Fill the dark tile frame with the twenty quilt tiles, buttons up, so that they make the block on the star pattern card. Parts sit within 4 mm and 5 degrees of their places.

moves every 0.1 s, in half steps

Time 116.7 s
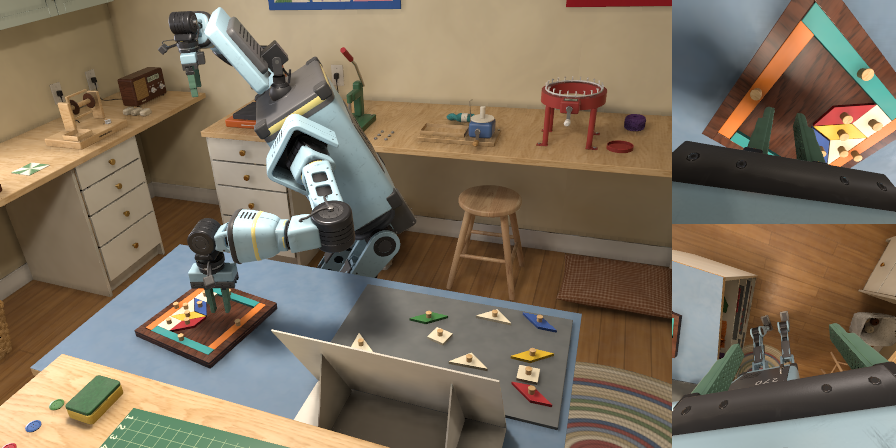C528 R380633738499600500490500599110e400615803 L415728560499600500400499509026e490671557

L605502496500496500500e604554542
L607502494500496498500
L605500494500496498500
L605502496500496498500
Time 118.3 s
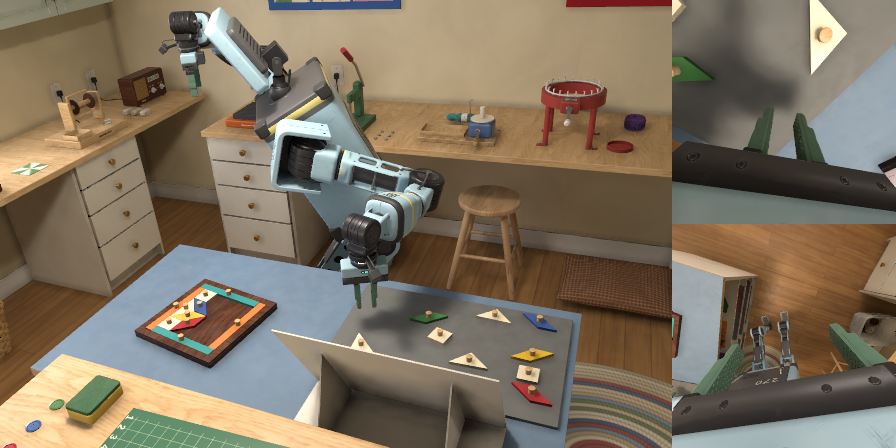C528 R380633738499600500490500599110e400615803 L509729555499600500400499495026e551681618

L605502496500496500500
L605502496500496498500
L603500495500494498500e506494533
L595500495e505494527
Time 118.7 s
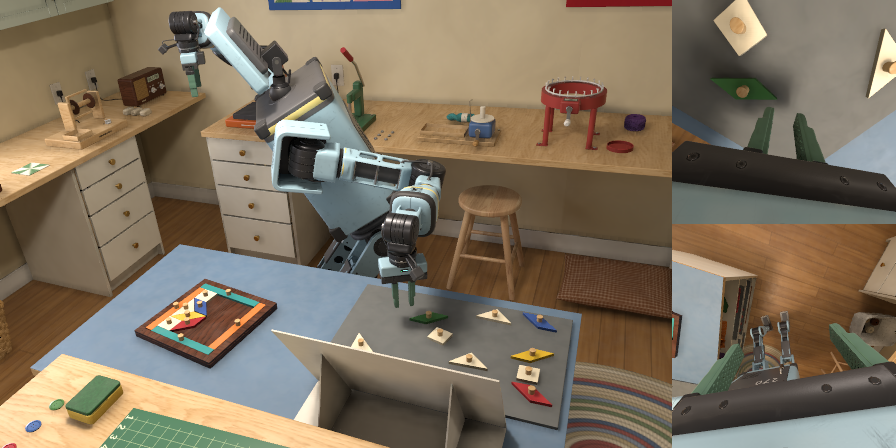C528 R380633738499600500490500599110e400616803 L530729554499600500400499491026e554678627

L583506495498496500500e502494514
L569510496
L541518496500498498500
L516522498
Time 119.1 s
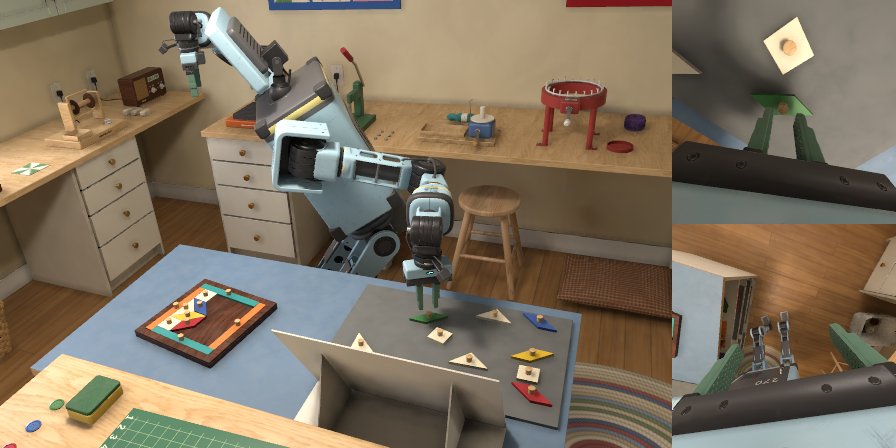C528 R380633738499600500490500599110e400615803 L544732554500600500401500489026e554678630

L502514498
L500504500
hold
hold
L502508500
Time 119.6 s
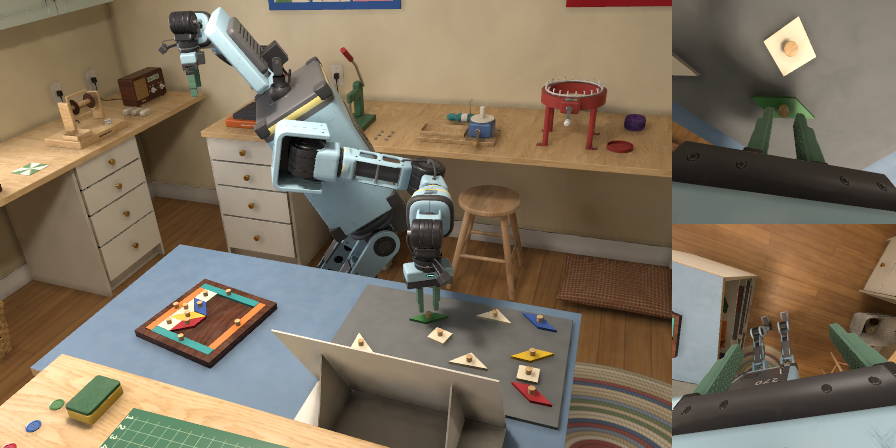C528 R380633738499600500490500599110e400615803 L545734554500600500401500489026e554678630

L502518500
L502522498
L500522498
L498514500
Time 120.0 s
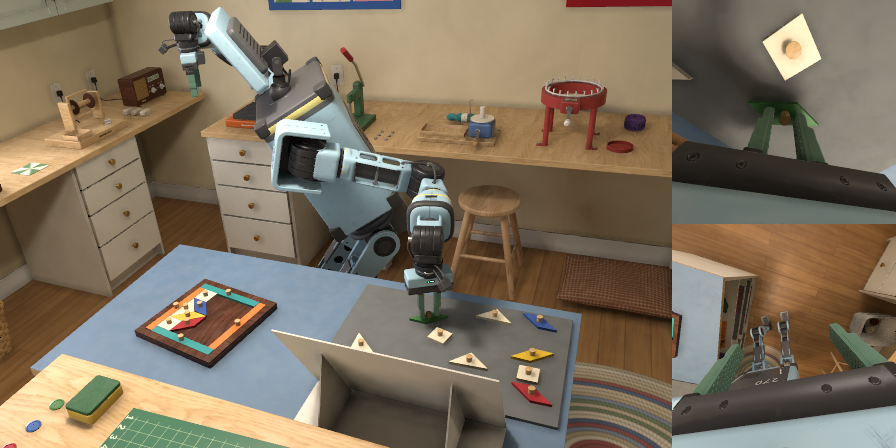C528 R380633738499600500490500599110e400615803 L545738553500600500401500489026e553680630

L500506500
L500502500
hold
L500500500500500500474
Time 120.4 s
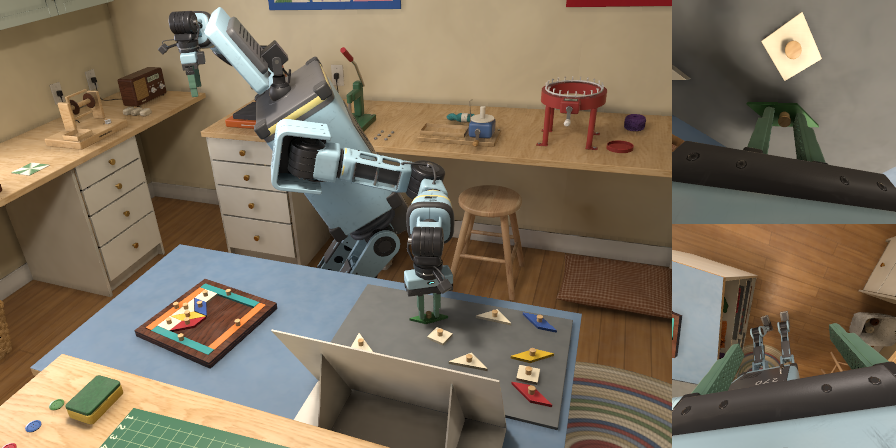C528 R380633738499600500490500599110e400615803 L545739553500600500401500489026e553681630

hold
hold
hold
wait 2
L500482500
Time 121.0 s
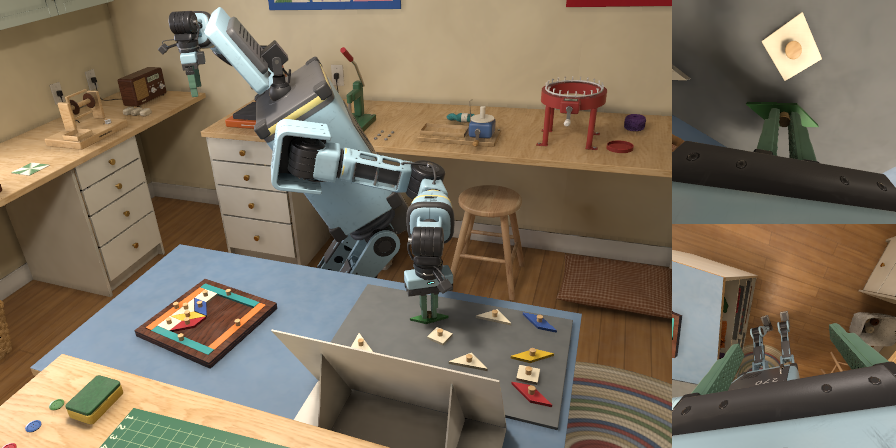C528 R380633738499600500490500599110e400615803 L545739553500600500401500489013e553681630

L496462500500502500500
L478448502500512500500
L457446503500524500500e504478496
L427464504500530502500e500492486
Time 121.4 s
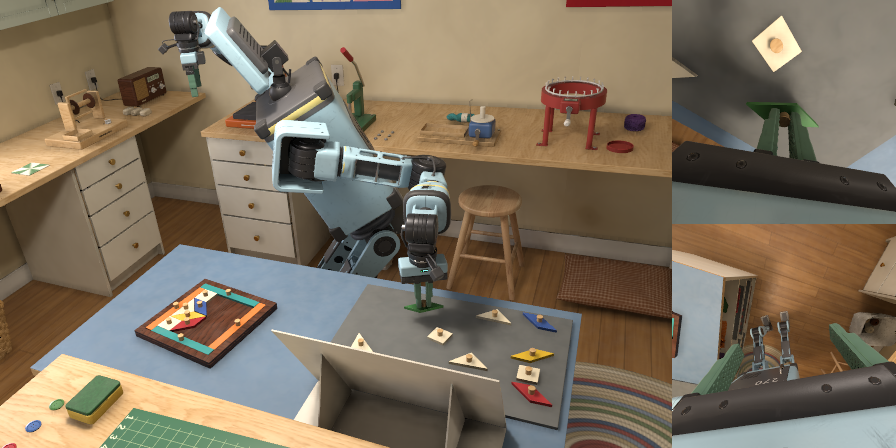C528 R380633738499600500490499599110e400615803 L540728554500600500400500498013e554676630

L407488504502532502500e496504477
L397500505502534500500
L395500504500532500500
L395500506500532502500
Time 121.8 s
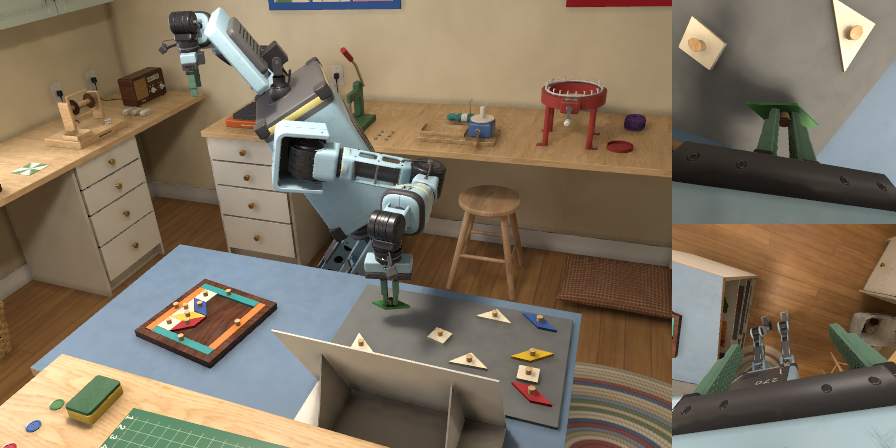C528 R380633738499600500490499599110e400615802 L519727555500600500403500523013e553676623

L397498507500534502500
L397498507502534500500
L398500509502532500500e479512437
L398500511500532502500
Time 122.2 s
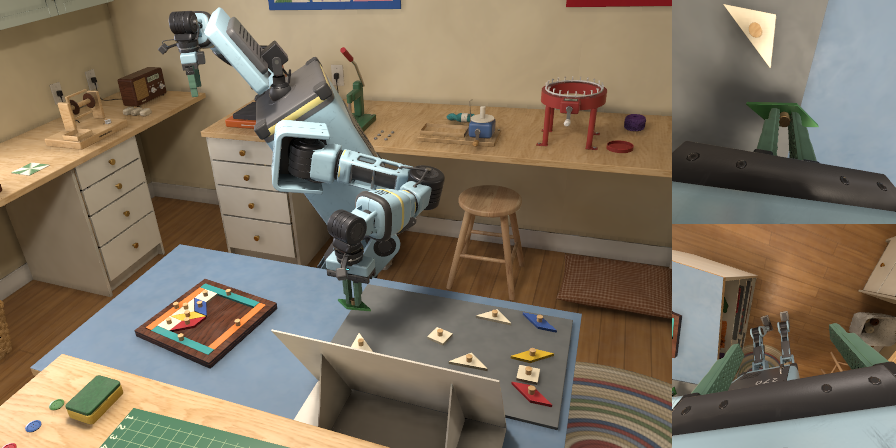C528 R380633738499600500490499599110e400616802 L496726556500600500412500547013e550677610

L398498511500532502500
L398498515500534500500
L398500517500534500500
L399500519502532500500
